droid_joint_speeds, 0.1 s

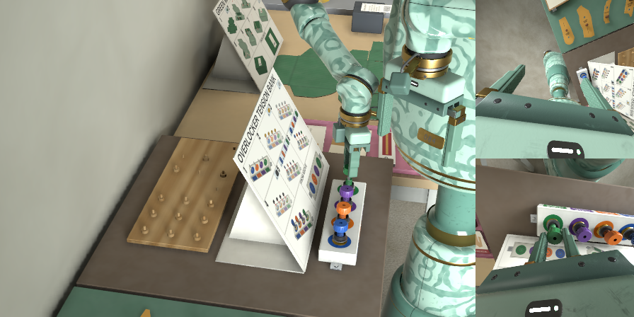R joints -18 63 -62 135 31 -84 -47, 58 -256 96, 0 0 -100, 55 83 0, 29. L joints 115 35 -103 111 -103 102 -139, 388 134 468, 0 0 -100, 0 -100 0, 110. Torso joints 546. Base. Camera 1264 729 1080, -56 -64 -53, -75 66 -1

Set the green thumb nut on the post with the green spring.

[-0.01, 0.00, -0.01, -0.02, -0.03, 0.03, 0.00, 0.81, 0.00, 0.00, 0.00, 0.01, 0.00, 0.00, 0.01, 0.00, 0.000, 0.000, 0.000, 0.00]
